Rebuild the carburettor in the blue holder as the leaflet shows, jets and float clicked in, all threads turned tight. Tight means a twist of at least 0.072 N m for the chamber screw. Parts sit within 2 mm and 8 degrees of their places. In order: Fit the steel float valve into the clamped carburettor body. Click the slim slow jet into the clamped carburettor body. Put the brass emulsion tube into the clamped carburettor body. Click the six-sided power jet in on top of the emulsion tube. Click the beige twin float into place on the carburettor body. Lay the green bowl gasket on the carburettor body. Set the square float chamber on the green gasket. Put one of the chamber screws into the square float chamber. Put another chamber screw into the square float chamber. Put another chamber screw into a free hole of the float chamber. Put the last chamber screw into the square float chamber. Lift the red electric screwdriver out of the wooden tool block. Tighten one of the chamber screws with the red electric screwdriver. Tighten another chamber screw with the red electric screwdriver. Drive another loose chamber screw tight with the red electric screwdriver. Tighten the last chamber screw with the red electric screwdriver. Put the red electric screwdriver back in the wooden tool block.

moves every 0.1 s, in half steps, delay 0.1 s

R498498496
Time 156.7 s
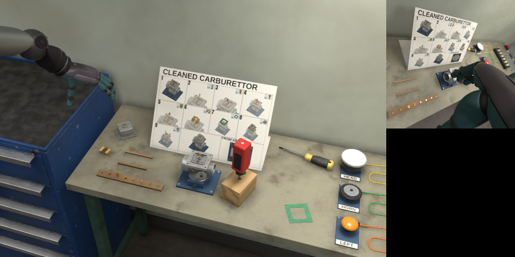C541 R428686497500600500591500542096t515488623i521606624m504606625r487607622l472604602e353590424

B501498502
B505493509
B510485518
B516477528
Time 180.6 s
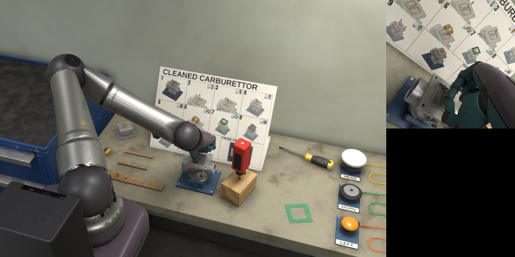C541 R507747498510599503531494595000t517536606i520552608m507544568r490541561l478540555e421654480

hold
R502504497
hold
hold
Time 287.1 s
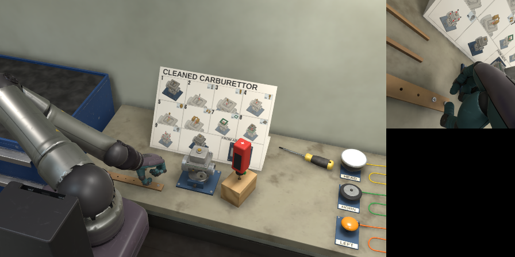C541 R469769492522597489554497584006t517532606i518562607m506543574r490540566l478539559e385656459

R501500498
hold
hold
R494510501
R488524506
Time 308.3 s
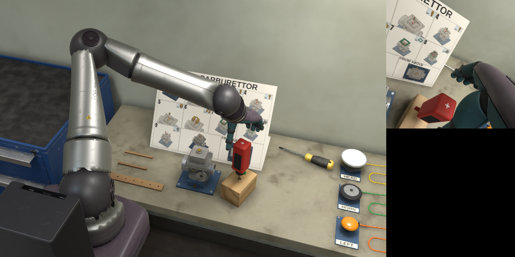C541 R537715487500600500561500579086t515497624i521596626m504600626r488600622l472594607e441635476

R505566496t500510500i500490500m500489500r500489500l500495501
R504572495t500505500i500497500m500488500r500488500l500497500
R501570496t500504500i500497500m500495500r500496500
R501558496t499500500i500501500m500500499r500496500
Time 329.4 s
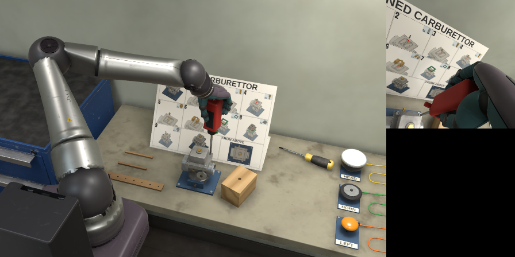C541 R515708507500600500561500579036t510521623i521571625m504573625r488576621l472568609e417637472

hold
hold
R500518500
hold
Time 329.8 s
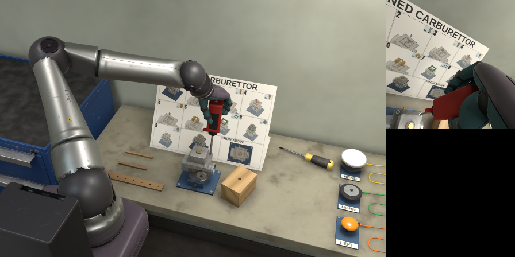C541 R515709507500600500560500580033t495519621i521563623m505572624r488578621l472568609e417637472

hold
hold
R499506494500480503500
R499498492500456503500t521535492i499489497r500496500e542476503
R498496489502438504500
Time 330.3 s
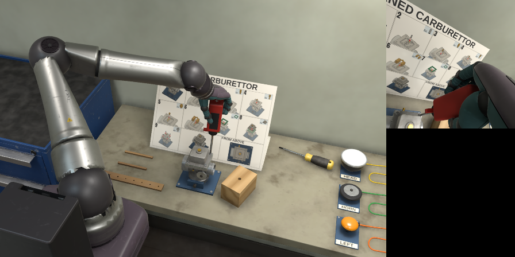C541 R515709507500600500556500583034t497520622i521564624m505572625r488578621l472568609e419635472

R499496487503434502500
R498498489504450501500t512534490i499484494m500490497
Rt507533490i499481494r501497499
Rt503533490i499479493
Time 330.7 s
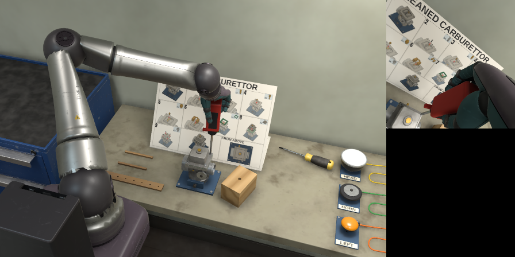C541 R515708506499600501526500597036t507520623i521569625m504573625r487577622l472568609e428631472

hold
Rt503532490m500489497
hold
R501498498t504532491i499481494
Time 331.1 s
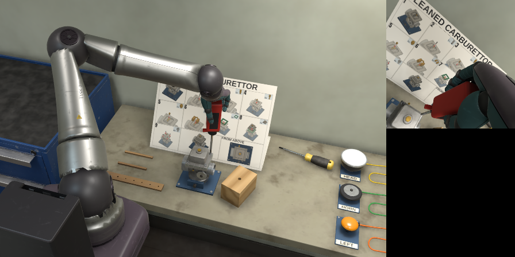C541 R514708505499600502524499597035t502521623i521568625m505573625r488578621l472568609e429631472

R501494498
R501490498t504531491r501496500
R501484498500498500500
R503474492500504500500t503532491
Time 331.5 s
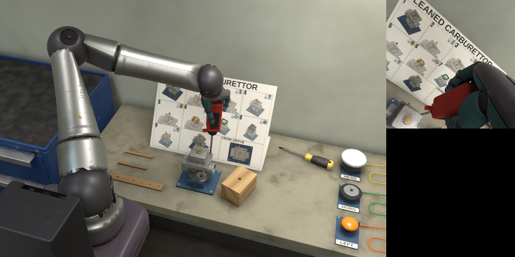C541 R514708505498600501524499597035t501520623i521567625m505573625r488578621l472568609e429631472

R508462481501512498500
R510456463501524496500t502532491e472492487
R505470445499534494500
R493482438499544494500t509530493i500486495
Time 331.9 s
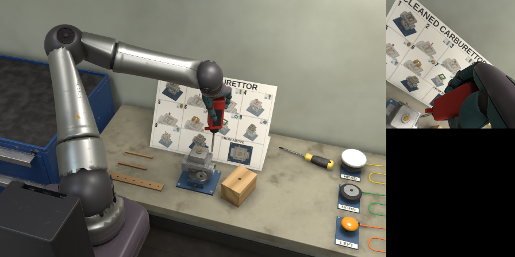C541 R515703502499600502531498595033t494521621i521564625m505573626r488580622l472568609e425629470

R476490438499548494500
R464500447499546494500
R462516460498538496500
R470522476500526497500
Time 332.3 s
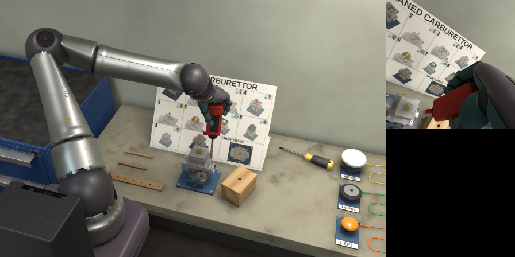C541 R512702493503600501554497584033t494521621i522564624m505573626r489580622l472568609e412631466

Rt510531492
R495508494
hold
hold
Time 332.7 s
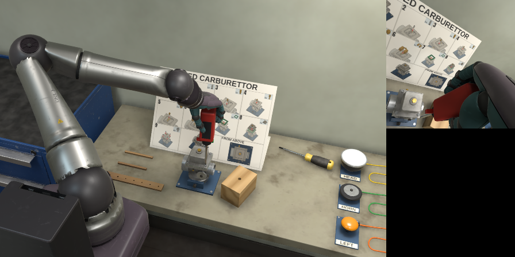C541 R509705492504600501561497579033t494521621i522564625m505573626r489580622l472568609e408633465

hold
Rt511531493
hold
R502500501
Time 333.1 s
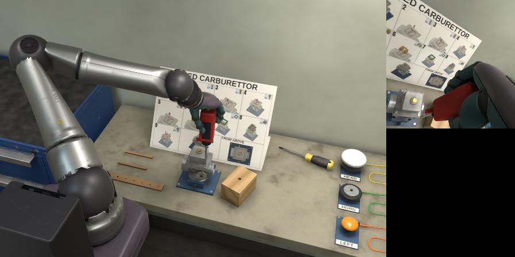C541 R509705492504600501561497579033t495521621i522564625m505573626r489579622l472568609e408633465

R503502510
R503506512
R503506510
R502506504
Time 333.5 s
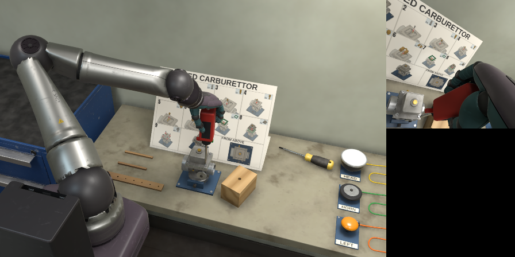C541 R509706493503600501561497580033t496520622i522565625m505573626r489579622l472568609e408633466

R503506500
R502504497
hold
hold
R501506496
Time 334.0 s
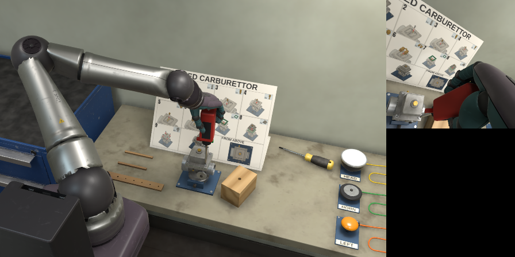C541 R509707494504600501561497579033t496521621i522564625m505573626r489579622l472568609e409634466

R502510497e497514508
Re500514507
R501510498
R500510497
R500512497
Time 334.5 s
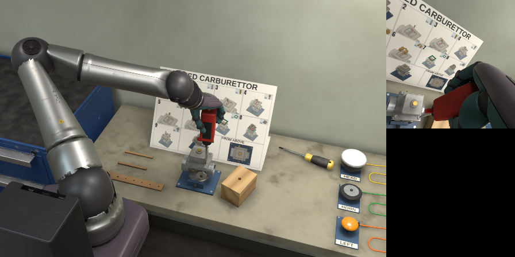C541 R509707494504600501561497579033t494521621i522564624m505573625r489579622l472568609e408635467

R501516496
R501520496
R501522496t513530493m500489496
R498522496t523533492i499488496m499490497r499495499
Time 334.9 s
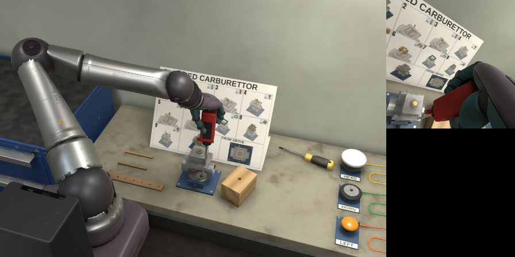C541 R510707494504600501561496579032t493521621i522564624m505573625r489580622l472568609e409635467

R498524496
hold
hold
hold
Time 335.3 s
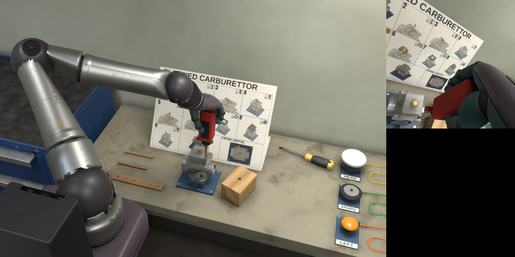C541 R509708494505600501561496579035t503522622i522569625m505575625r487579622l472568609e409635467

R500524497
hold
R501524496t511531491r500496500
hold
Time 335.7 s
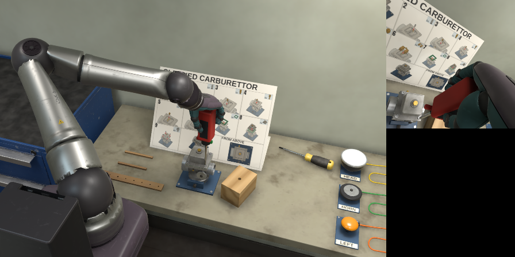C541 R509708494504600501561497579035t506523622i522571625m504575625r487578621l472568609e409636467

hold
Rr501495499
R500524497
hold
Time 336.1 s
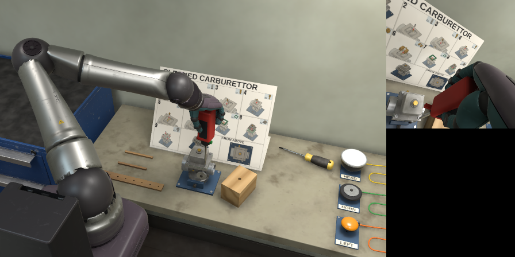C541 R509708494504600501561497579036t509522623i522571626m504575625r487577621l472568609e409636467

hold
R499524494
hold
R501524496
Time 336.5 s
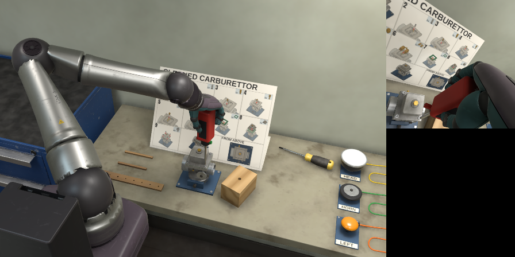C541 R509708494504600501561497579036t510522623i522571626m504574625r487576621l472568609e409636467

hold
hold
hold
hold
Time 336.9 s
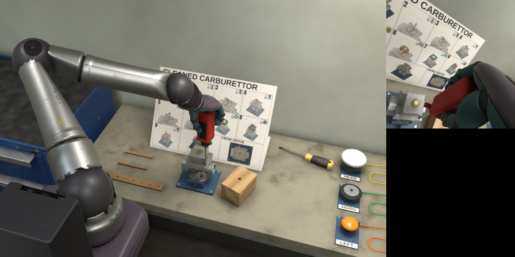C541 R509709494504600501560497580035t507522622i522571625m504575625r487578621l472568609e409636468

Rr500496500
hold
hold
hold
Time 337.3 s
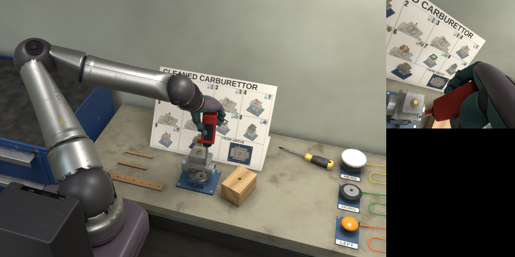C541 R510709494504600501559497580032t493522620i522563624m506574625r488581622l472568609e409636468

hold
hold
hold
R499504492500480503500
R497496488500456503500
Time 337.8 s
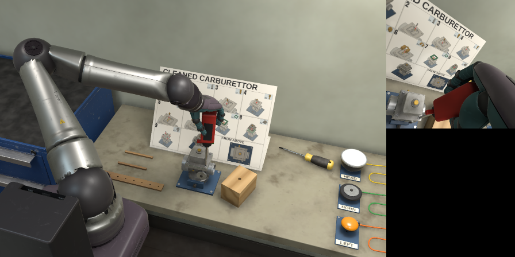C541 R509709494505600501558497582032t494522620i522564624m506574625r487580622l472568609e410635468

R497494483502434504500e578462512
R499496484502430504500t518533492
R499496487503446502500t513533491i498484495
R500498493503470502500t508533490i498481494
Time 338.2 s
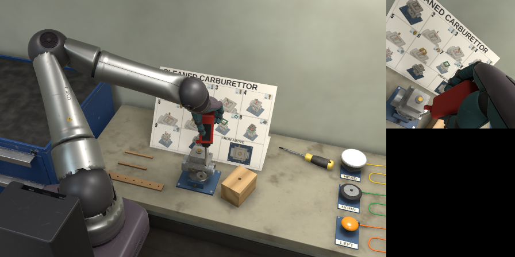C541 R509708492502600502526498597035t505521623i522569625m504574625r487577622l472568609e421630469

Rt505533490
hold
Rt505532490r502497499
Rt505532491
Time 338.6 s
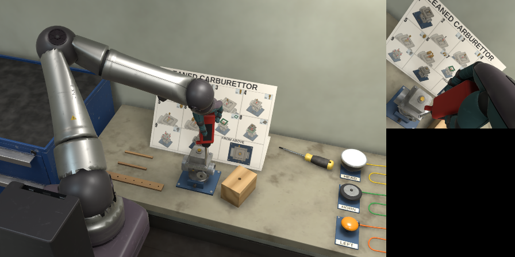C541 R509708492501600503521497598035t501521622i522568625m504574626r487578622l472568609e423629470

R502496497
R500494497t505531491i499482494m501489497r501497500
R500488497
R500484497t504531491
R494474498
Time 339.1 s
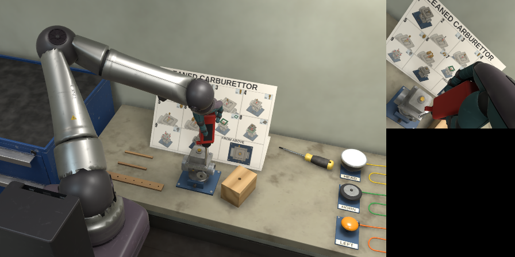C541 R509708492501600503522497598034t500521622i522567625m506574626r488579622l472568609e423629469

R481462496501502498500t503531491r501496499
R455452497501508498500t517533491i498484495m499488497r500495499
R422456498501516498500e390496447
R409470520501522498500
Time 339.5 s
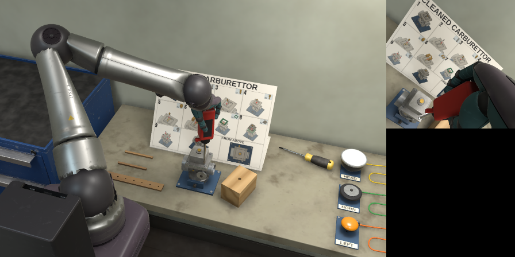C541 R505703492501600504524496597035t501521622i522567625m505574626r487579622l472568609e415626464

R417476553502524497500
R453484582502526497500t506534489i499481494m500490497
R500496599502526497500t503534489r501498500
R529514590502524497500e501550533
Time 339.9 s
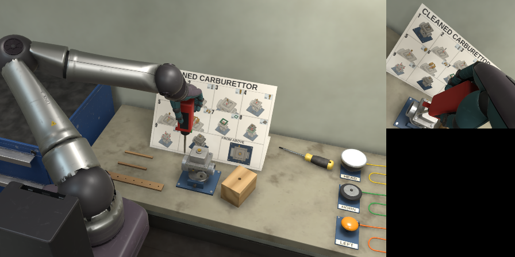C541 R493700500504600504537495593036t509520624i522570626m505573626r487576622l472568609e400632459

R537532564501518498500t503533489e515548541
R525536533
R513526512501506498500t503533489r500496499
hold
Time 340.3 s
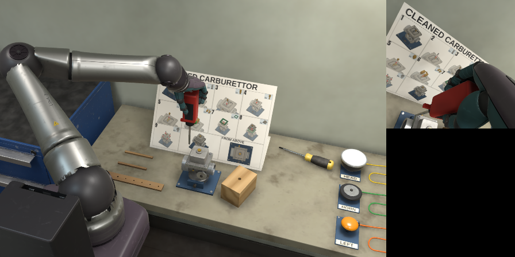C541 R498704511505600504545495589035t505521623i523569625m505574626r488577622l472568609e402638464

hold
Rt505532490i498483494
hold
hold
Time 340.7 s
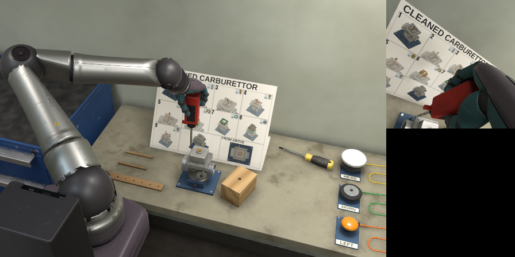C541 R498705511505600504546494589035t502521623i522568625m505574626r487578622l472568609e402638465

R503496492498500496500
R504496491499500492500
R504496491
R503498492499500494500
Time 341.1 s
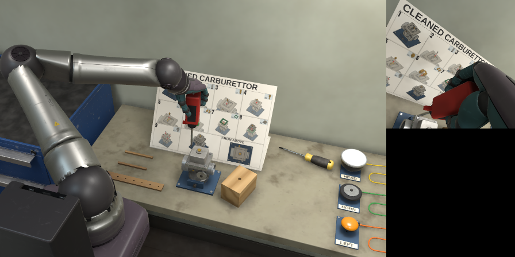C541 R498705511508600504546493589034t500521622i522568625m505574626r487579622l472568609e400639464

hold
hold
Rt506531491i499484495m500489496r501495499
hold
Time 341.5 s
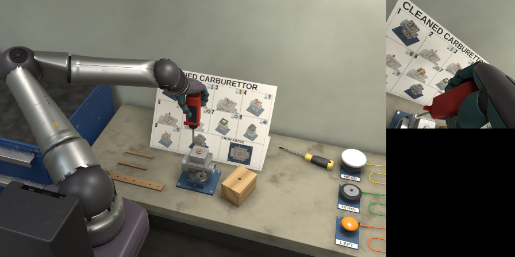C541 R499705510509600503546493589034t500521622i522568625m505574626r487579622l472568609e400639464

hold
R500502500
R500506500
R500508500
